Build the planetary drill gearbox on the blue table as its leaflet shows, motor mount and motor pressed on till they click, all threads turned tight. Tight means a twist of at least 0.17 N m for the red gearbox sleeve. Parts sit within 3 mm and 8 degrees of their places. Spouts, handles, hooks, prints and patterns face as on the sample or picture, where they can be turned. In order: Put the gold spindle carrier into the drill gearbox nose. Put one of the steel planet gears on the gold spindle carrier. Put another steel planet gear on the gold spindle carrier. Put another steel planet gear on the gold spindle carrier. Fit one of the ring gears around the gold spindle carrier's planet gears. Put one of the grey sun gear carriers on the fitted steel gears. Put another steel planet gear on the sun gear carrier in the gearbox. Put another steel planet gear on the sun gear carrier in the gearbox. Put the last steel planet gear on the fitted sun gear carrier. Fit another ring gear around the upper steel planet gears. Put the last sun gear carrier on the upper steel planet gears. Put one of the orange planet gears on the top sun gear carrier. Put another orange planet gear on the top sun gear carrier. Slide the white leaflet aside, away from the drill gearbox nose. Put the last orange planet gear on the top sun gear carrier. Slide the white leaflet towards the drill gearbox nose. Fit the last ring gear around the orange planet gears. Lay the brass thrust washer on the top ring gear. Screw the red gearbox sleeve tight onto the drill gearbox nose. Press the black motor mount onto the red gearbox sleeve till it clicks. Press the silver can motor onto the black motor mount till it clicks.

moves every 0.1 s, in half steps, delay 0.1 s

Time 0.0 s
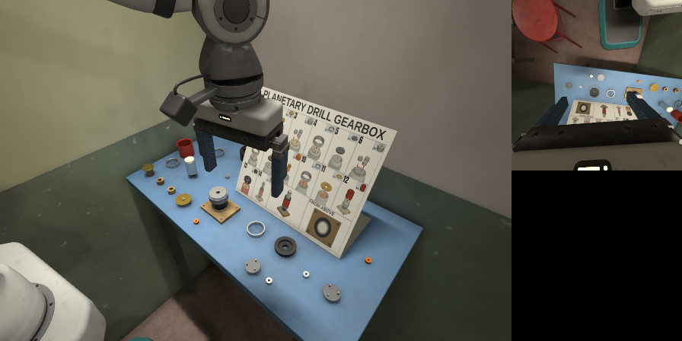C539 R493568328499600500415499553110e407482304

hold
B504500500
B513500500
B524500500
B533500500
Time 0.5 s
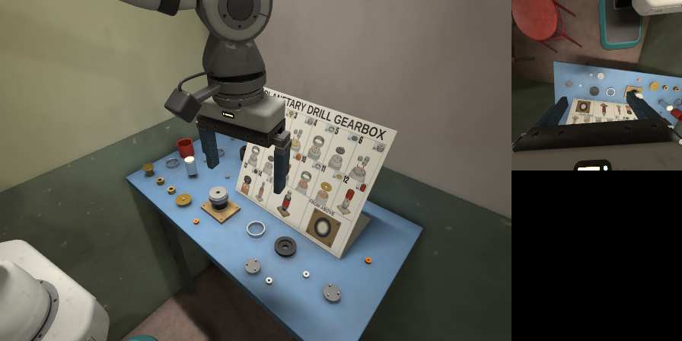C539 R495568331500600500415499553110e408482306

B538500500
B538500500
B533500500
B525500500
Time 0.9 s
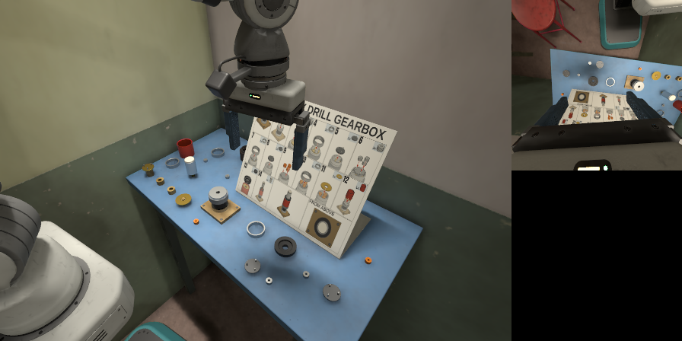C539 R503568344499600500415499553110e416482319

B513500500
hold
hold
hold
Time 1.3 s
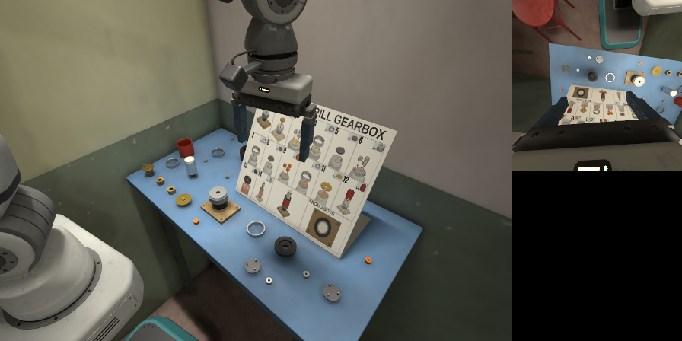C539 R505568348499600500415499553110e420482324

hold
hold
hold
hold
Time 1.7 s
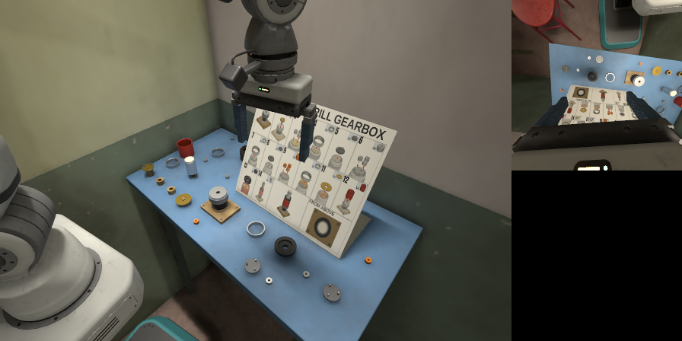C539 R505568348499600500415499553110e420482324

R490506508500494500500
R478512517500486500500
R456522534500480500500
R441532548500476500460
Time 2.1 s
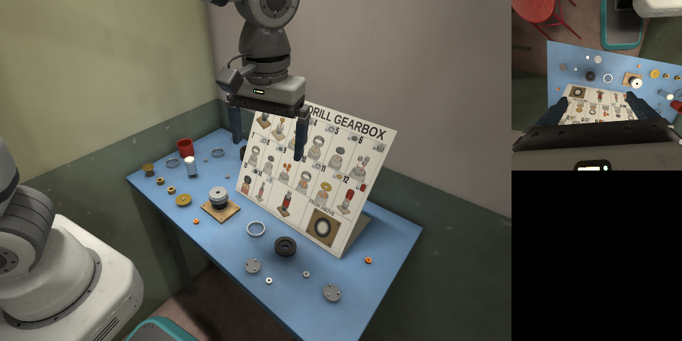C539 R503569350499600500413499549110e419482324

R427540559500474500460
R421544562500474500460
R420546564500474500460
R420544564502474501460
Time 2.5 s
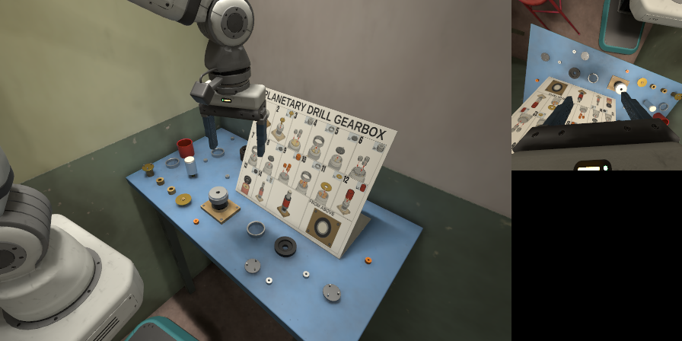C539 R487579363500600499405500530086e412481325

R420544564502474501467
R420544564502474501500
R419546566502474501500
R419546566502474501500
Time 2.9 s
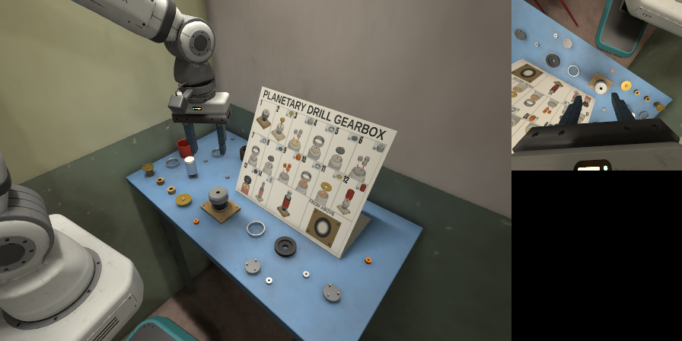C539 R470588377500600500401500512050e409481326

R419544566500474500500
R419544566500474500500
R419546566502474501500
R420546564502474501500
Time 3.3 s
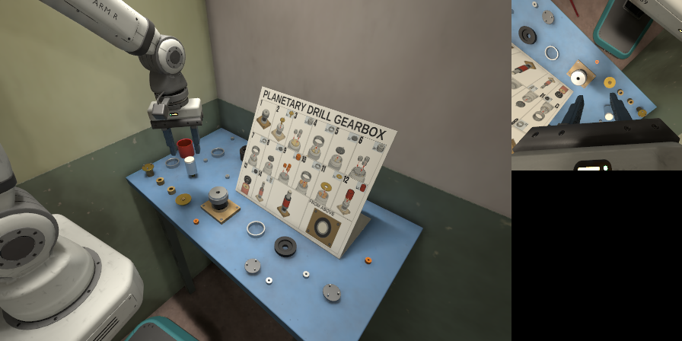C539 R453598391501600499400500492048e409481331

R420544564501474503500
R420544567501474503500
R419546568502474501500
R420546567502474501500
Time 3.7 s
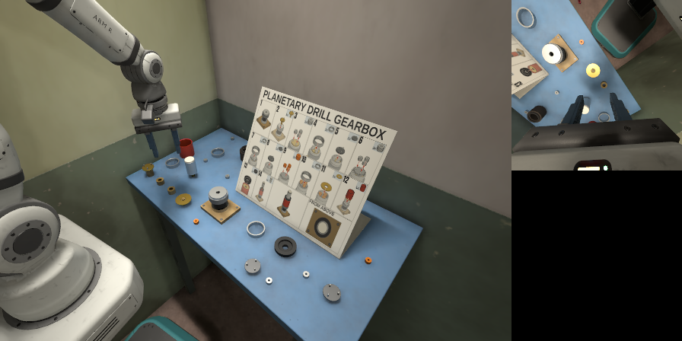C539 R436608405500600499404500473048e410483342

R419544566502474501500
R420544567502474501500
R420544567502474501500
R424544564500474500500
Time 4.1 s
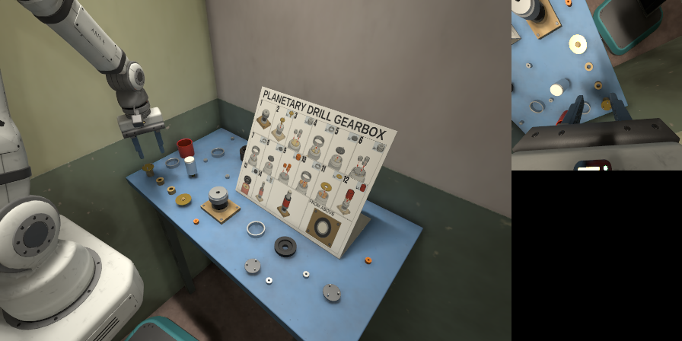C539 R419617418500600500411500455048e407488356

R438542554500474500500
R453538539502476501500
R475532522502480501500
R489524510502484501500
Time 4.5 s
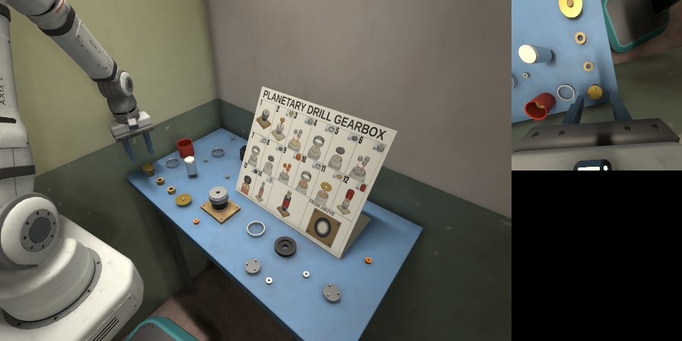C539 R407626428500600500420500440048e403494369

R498512503
R500504500
hold
hold
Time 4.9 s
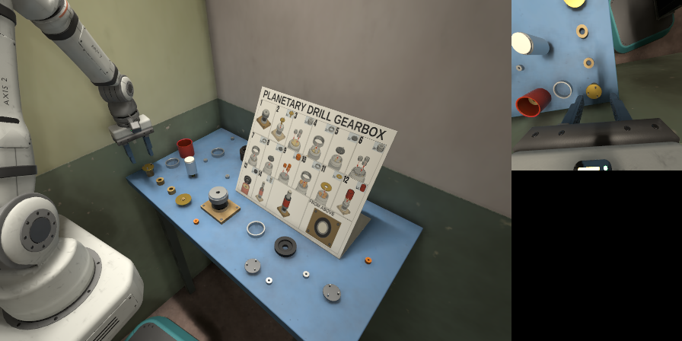C539 R406628429500600500423500436048e402496372

hold
R501508503
R503518507
R503532511
R504544512
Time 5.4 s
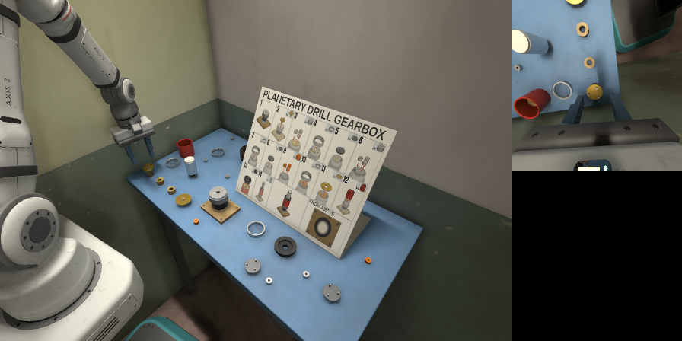C539 R407631430500600500423500436048e403497374

R502542508
R501534503
R500522500
R500516500
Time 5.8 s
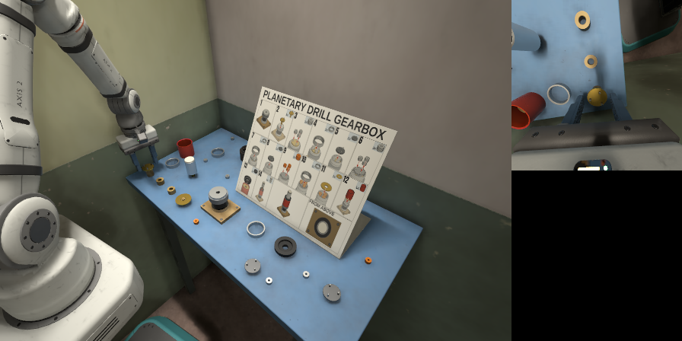C539 R407639431500600500423500436048e403502381

hold
R500502500
hold
R500500500500500500486
hold
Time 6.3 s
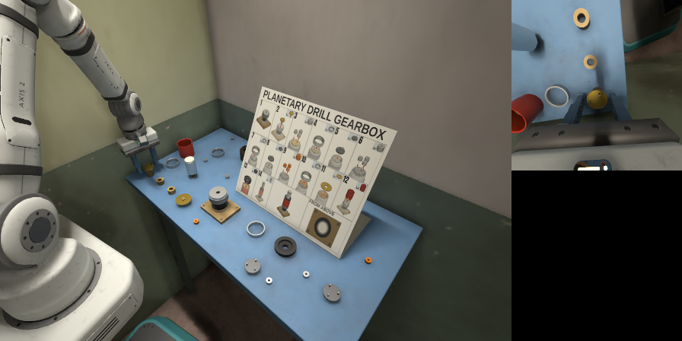C539 R407641431500600500423500436048e403503382

hold
hold
hold
hold
R500492500500500500496
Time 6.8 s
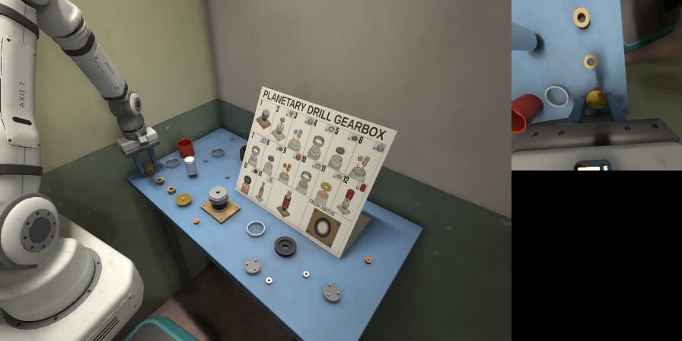C539 R407641431500600500423500436037e403503382

R500482500
R501466498
R502448497
R513446489
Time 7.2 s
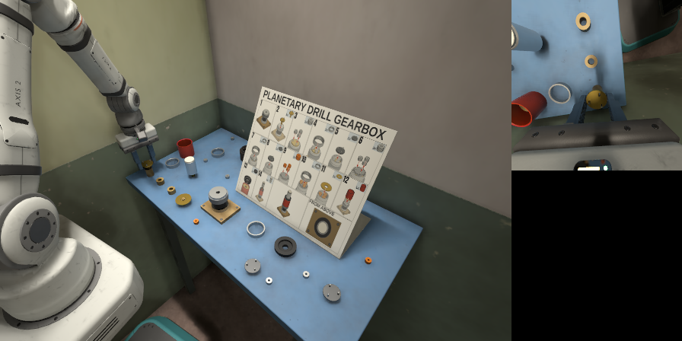C539 R407636431500600500423500436037e403501380

R535460477
R555476463
R573482453
R582482444
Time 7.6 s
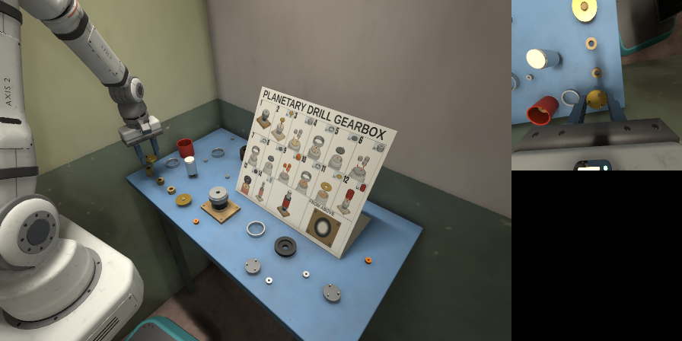C539 R416628426500600500423500436037e406495371

R586484442
R586484442
R586484442498502499500
R586484442
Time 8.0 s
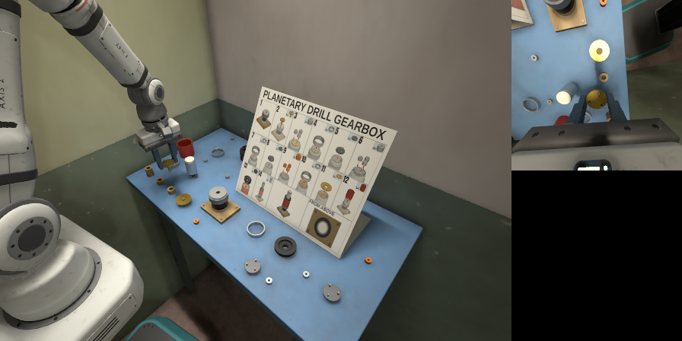C539 R434625413499600501423500436037e414491362

R586484442
R586484442
R587482440
R585484444
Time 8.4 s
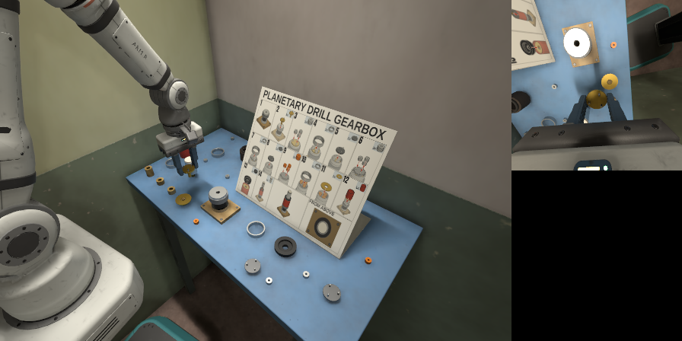C539 R452621401499600500423500437037e420489354

R580486448
R569488455
R557490464
R539498474
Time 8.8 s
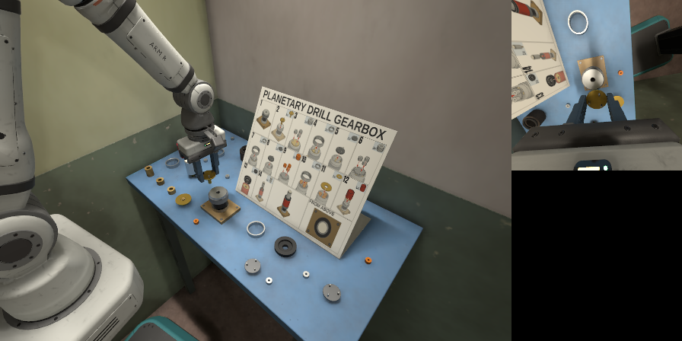C539 R467618390499600500423500437037e426488347

R520508486
R508514495
R503512499
R500510500
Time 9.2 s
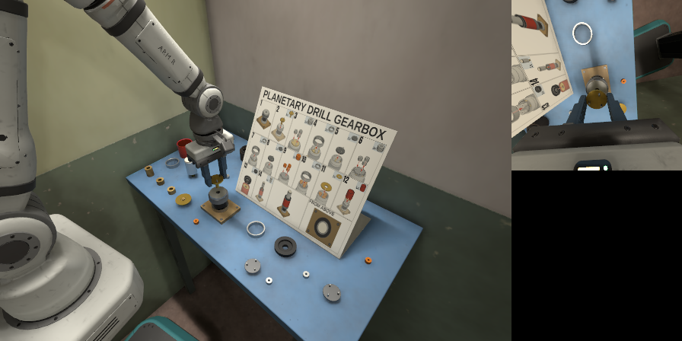C539 R471620387500600500423500437037e429489347

R500508500
R500506500
hold
R500500500
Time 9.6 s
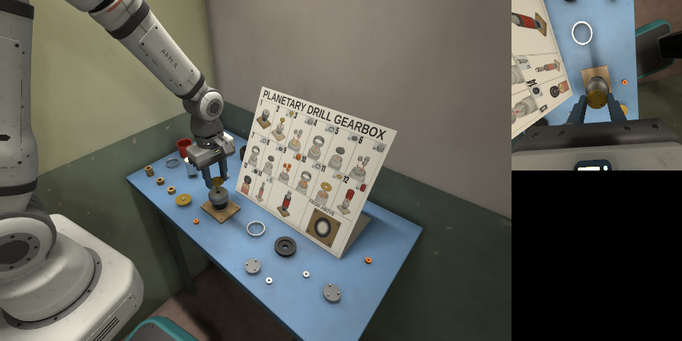C539 R471622387500600500423500437037e430489348

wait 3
R498504499
R496510500
R497516501
R500520500
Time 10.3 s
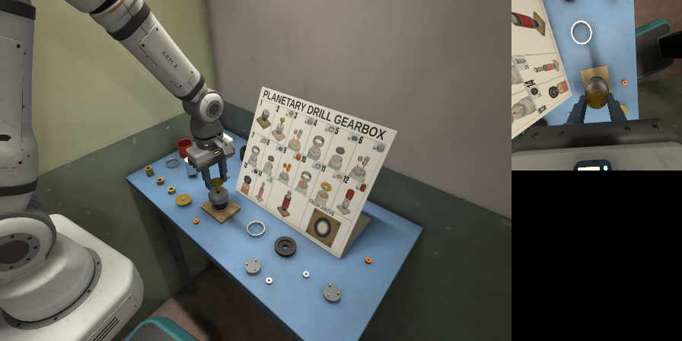C539 R471623387500600500423500437037e430490349

R501520498
R500518500
R500516500
R498516499
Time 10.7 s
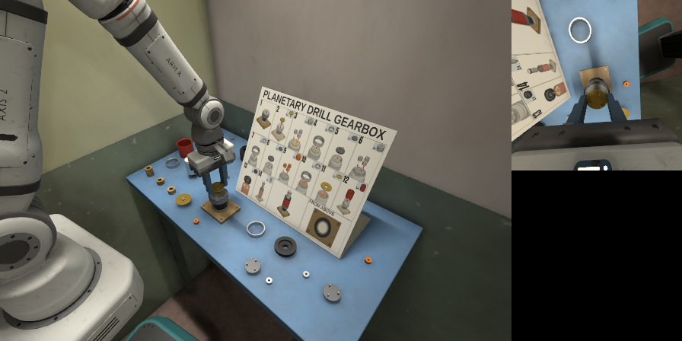C539 R471627387500600500423500437037e433491351

R500514500
R500510500
R500508500
R498508499
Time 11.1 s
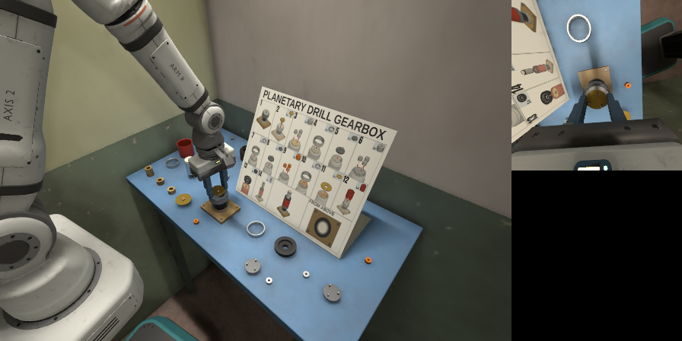C539 R471630388500600500423500437037e435493353

hold
hold
R500500500
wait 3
R500500500500500500511
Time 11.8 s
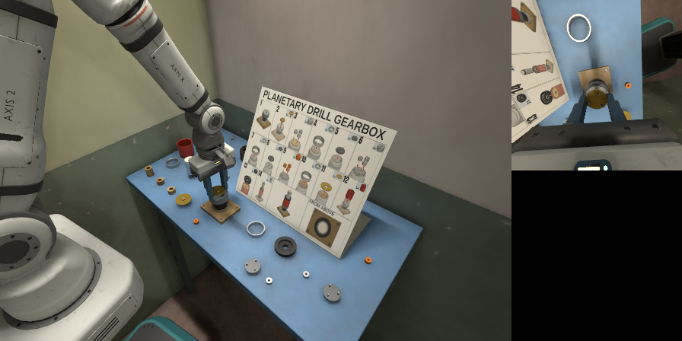C539 R471630388500600500423500437037e435493353

hold
hold
hold
hold
R500492500
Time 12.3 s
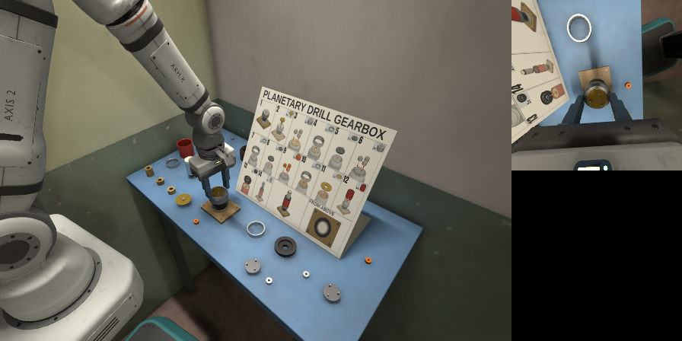C539 R471630388500600500423500437048e435493353

R501482498500502500500
R507466492500512500500
R515454483500526500500
R532468466500542500500
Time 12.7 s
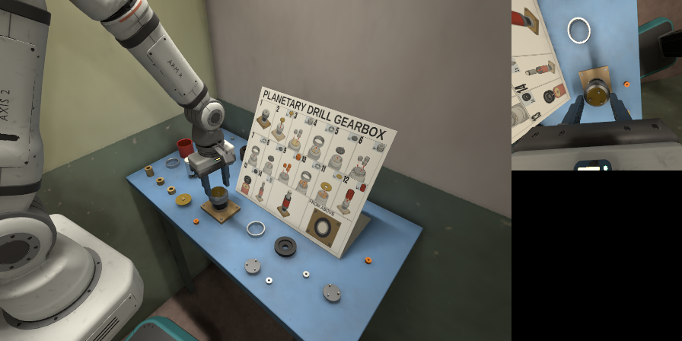C539 R471628387500600500422500438048e433491350

R552494447500554500476
R568514433500558500500
R575522426500558500500
R575526421498558499500
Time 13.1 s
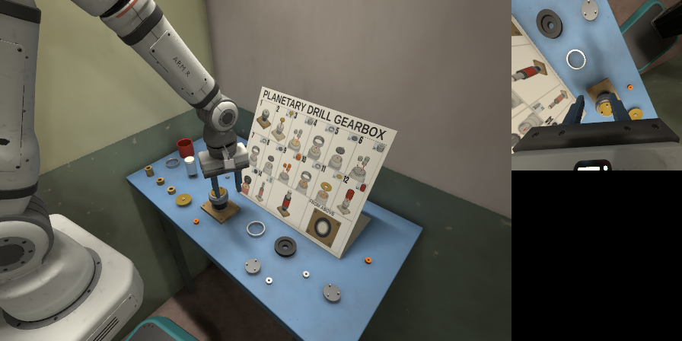C539 R481624377500600500404500471042e436490344

R578528421498558499500
R578528421500558500500
R578526421500558500500
R577526422498558499500
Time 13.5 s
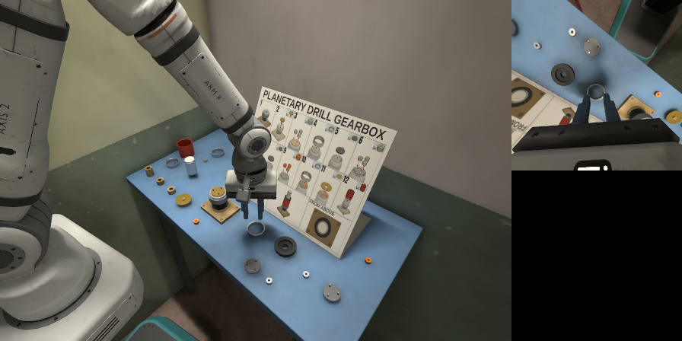C539 R497629360499600501401499514024e448495339

R579526423498558499500
R577526422498560499500
R576526424498560499500
R564526436499558497500
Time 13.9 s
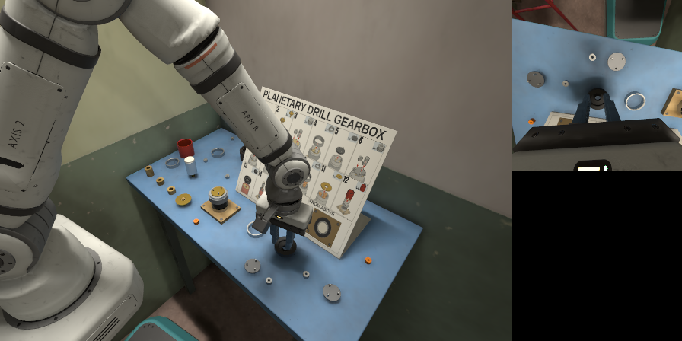C539 R514635343499600500416499555024e460501332

R550528451499556497500
R529526471500548500500
R513522487500536500500
R504514498500522500500
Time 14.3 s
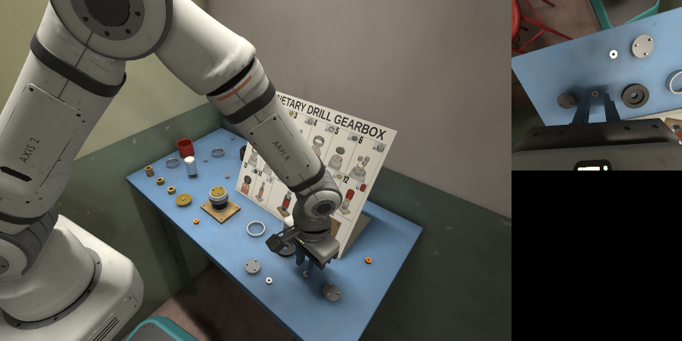C539 R524641332500600500444500583024e468508327

hold
hold
hold
hold
R498506499
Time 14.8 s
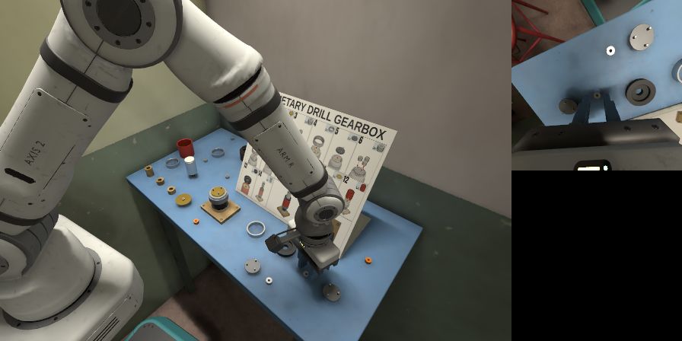C539 R525642332500600500453500588024e470509327

R498512499
R498520499
R500522500
R500520500
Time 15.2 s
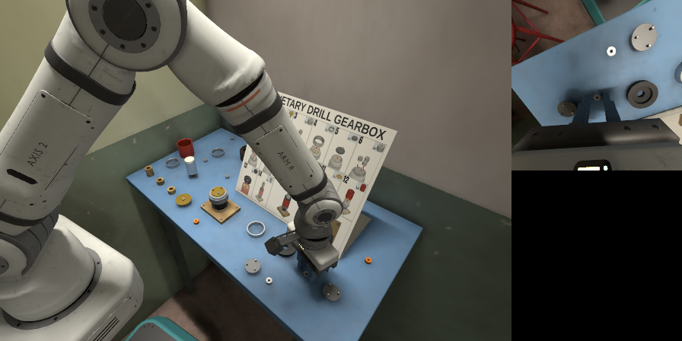C539 R525645332499600500453500588024e471510327

R500514500
hold
hold
R499502502500500500485
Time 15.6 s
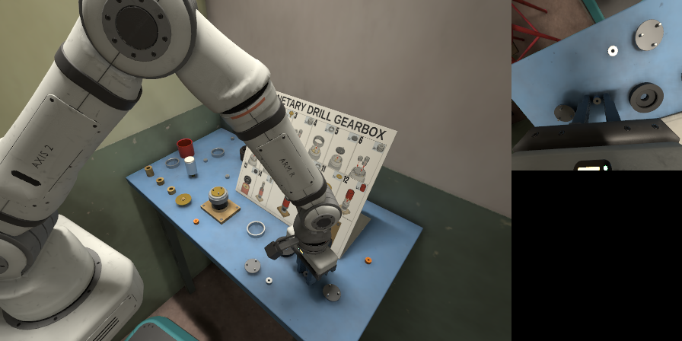C539 R525648332500600500453500588024e472512327

hold
hold
hold
hold
hold
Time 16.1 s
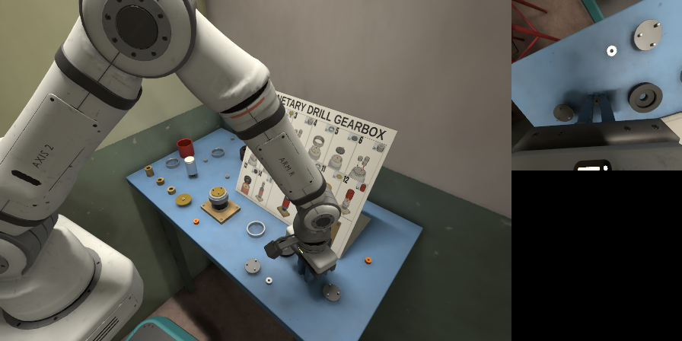C539 R524648332500600500453500588012e472512327

R500500500500500500496
R498490499
R497476501
R485464514500506500500
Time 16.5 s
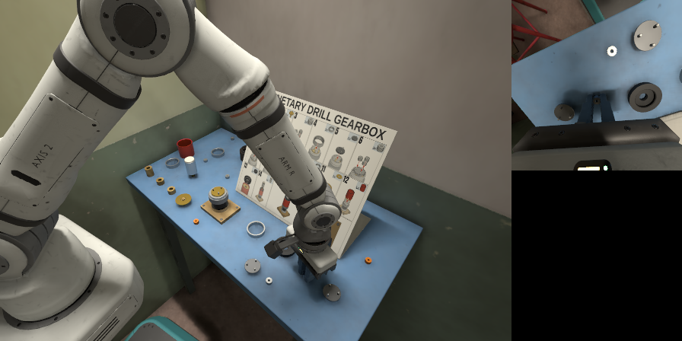C539 R524646332500600500453500588012e472511327

R467462532500512500500
R449462551500518500500
R433466565500522500500
R426468572500524500500
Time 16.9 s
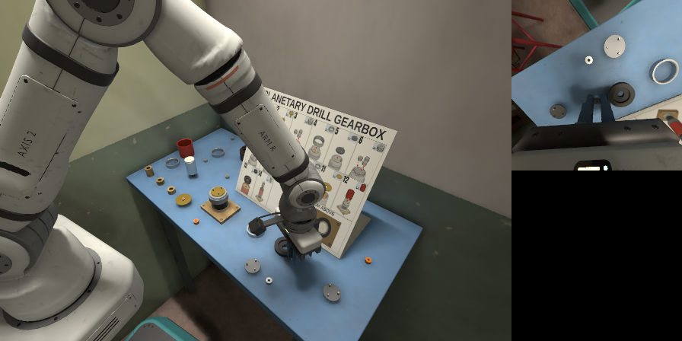C539 R516638340500600500462500592012e465505330

R424468573500526500500
R424468573502526501500
R424468573502524501500
R424468573502524501500
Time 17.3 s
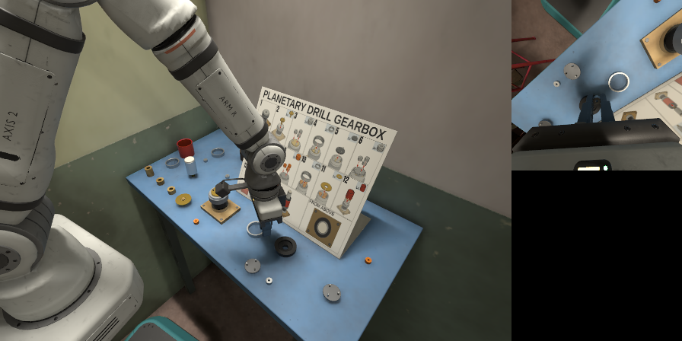C539 R500632356500600500480500598012e452497337

R424468573502524501500
R425468574502526501500
R425468574501526503500
R426470572501524503500
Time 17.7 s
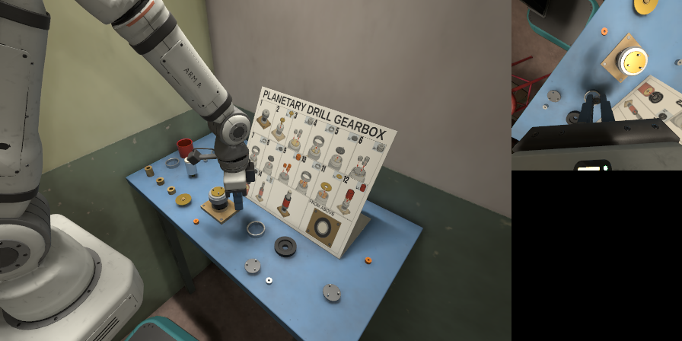C539 R484625372501600500498500600012e439491342

R432470567502524501500
R443474557502526501500
R455482543502524501500
R472496527500520500500
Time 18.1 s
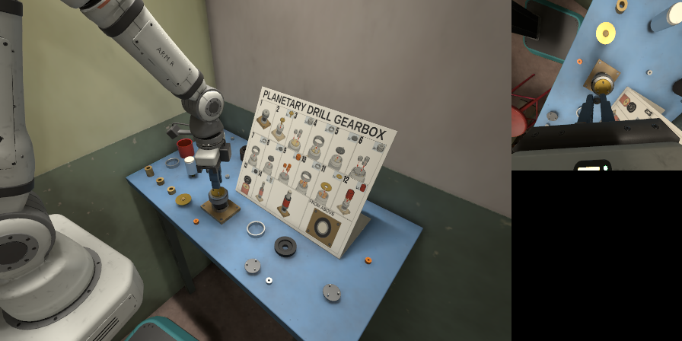C539 R471619385500600500516500599012e429488345

R485508514500514500500
R494514506
R499512502
R502510501
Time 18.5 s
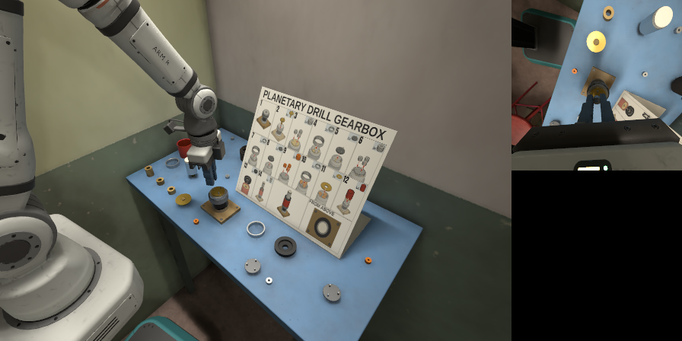C539 R468620388500600500525500597012e427488347

R502508501
hold
hold
R498500499500502500500
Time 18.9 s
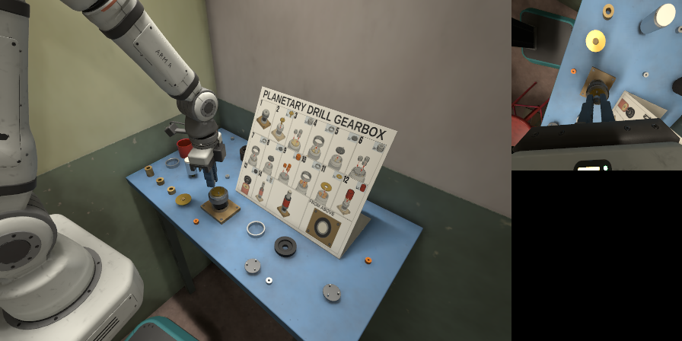C539 R468622388500600500524500597012e428489348

hold
hold
hold
R499508502
R496514502
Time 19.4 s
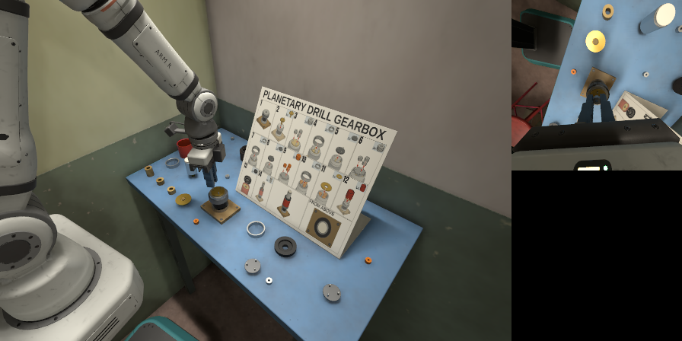C539 R468622388500600500525500597012e428489348

R497516501
R500514500
R500514500
R500514500
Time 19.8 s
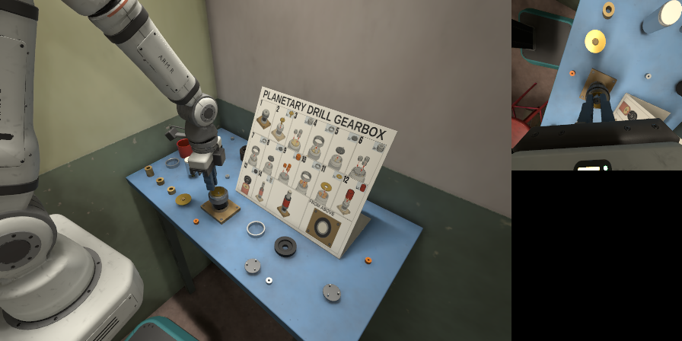C539 R468626388500600500525500597012e430490350

R500512500
R500508500
R500508500
R500506500
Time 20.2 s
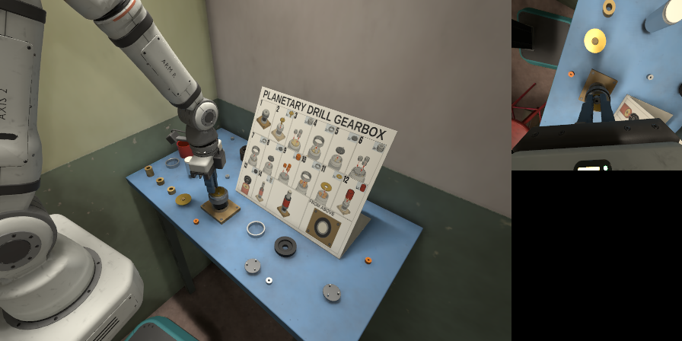C539 R468628388500600500525500597012e431491352

R500504500
hold
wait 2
R500498500500500500512
hold
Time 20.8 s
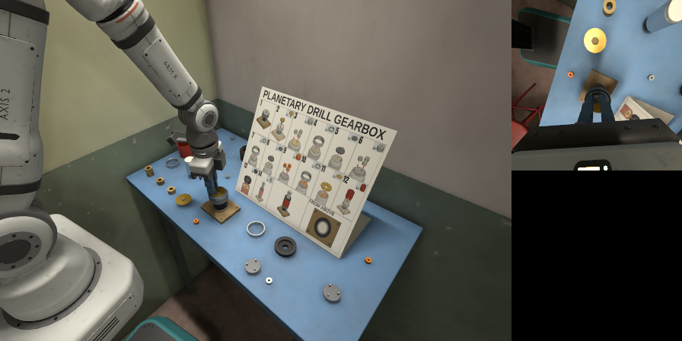C539 R468629388500600500525500597012e432492352

hold
hold
hold
hold
R500494500
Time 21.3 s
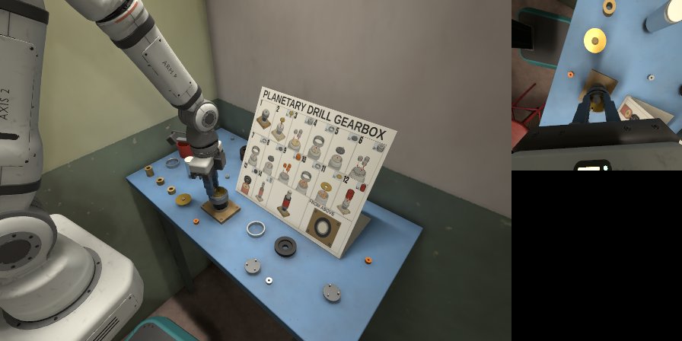C539 R468629388500600500525500597024e432492352

R500484500
R503476495
R509472485
R520482467
